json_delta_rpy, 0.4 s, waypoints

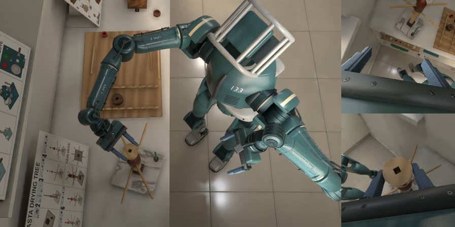R 556 -43 368, -21 74 -64, 96 27 0, 59. L 313 218 474, 46 -27 -85, -52 -85 -1, 110. Base. Camera 652 295 1614, -24 -26 -94, -76 65 1

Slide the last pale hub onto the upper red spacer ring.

{"right": {"position": {"x": -0.1, "y": 0.1, "z": -32.6}, "grip": 0.45}, "left": {"position": {"x": -0.1, "y": -0.1, "z": 0.1}}, "base": {"forward": -0.1, "left": -0.1, "turn_left": 0.0}}
